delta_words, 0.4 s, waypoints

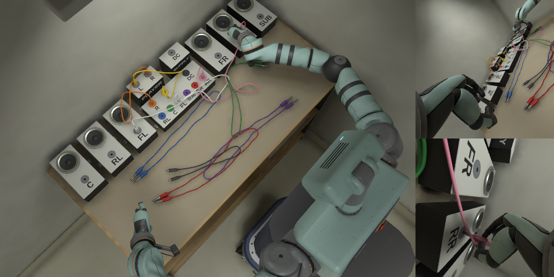R 124 1317 923, 34 57 75, -91 1 41, 3, tips 15 27 91, 15 48 93, 5 38 53. L -187 1190 179, -8 97 25, 29 26 -92, 12, tips 14 -22 90, 14 -57 91, 5 -37 62. Base. Camera 1421, 0 94 34, 100 0 0

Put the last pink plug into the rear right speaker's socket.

R right 1 down 14 away 1 tipaway 0 close 3t501514493i504486491m500500500 L right 0 open 1t500500500i500500500m500500500 B500500500
